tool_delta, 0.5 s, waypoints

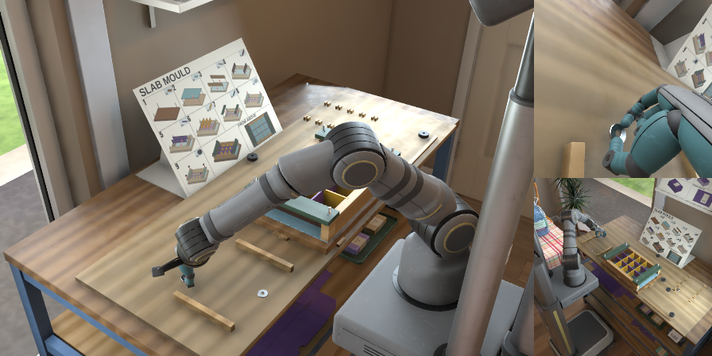R -171 857 897, 0 100 0, -30 0 95, 8, tips 14 24 90, 15 53 91, 5 37 55. Base. Camera 879, 0 56 83, 100 1 0

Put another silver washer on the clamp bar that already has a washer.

R370506451499503567492t500503498i500496498m500500500
